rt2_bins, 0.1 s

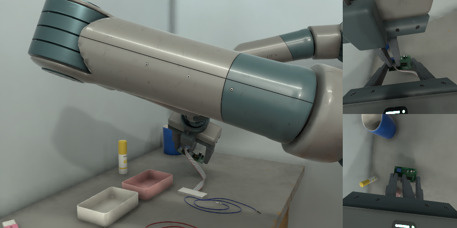R 635 320 82, 19 30 -93, -57 -74 -35, 16. L 622 312 66, 72 -22 -65, -55 -76 -35, 84. Camera -239 615 329, 95 -26 -17, -27 -96 0

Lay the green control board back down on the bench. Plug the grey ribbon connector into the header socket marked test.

0 128 128 127 128 128 128 255 128 128 128 128 128 128 107
